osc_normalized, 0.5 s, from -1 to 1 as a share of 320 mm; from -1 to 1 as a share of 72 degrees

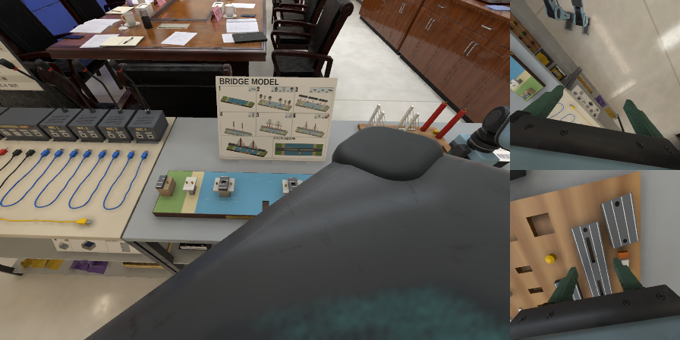R 50 -829 862, 0 1 -100, -76 64 1, 65. L 358 303 1181, 0 0 -100, 0 100 0, 110. Base. Head -38 51. Camera 124 -47 1392, 50 -39 -78, -61 -79 0

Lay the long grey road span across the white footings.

[-0.002, -0.008, -0.018, 0.000, 0.000, 0.000, -0.17, 0.000, 0.000, 0.000, 0.000, 0.000, 0.000, -1.00, 0.000, 0.000, 0.000, 0.000, 0.000]
